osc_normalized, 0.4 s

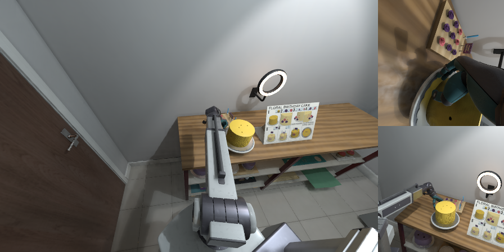R 478 -411 928, -62 -15 -77, 60 -72 -34, 35, tips 15 22 122, 24 71 123, 6 73 123, -9 31 78, -19 32 70. Base. Camera 25 132 1655, 62 -33 -71, -47 -88 0

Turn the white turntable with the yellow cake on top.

[-0.127, 0.120, 0.002, 0.000, 0.002, 0.305, 0.20, 0.000, 0.000, 0.000, -0.003, 0.009, -0.003, 0.000, 0.000, 0.000, 0.000, 0.000, 0.000, 0.000, 0.000, 0.000, 0.000, 0.000, 0.000]
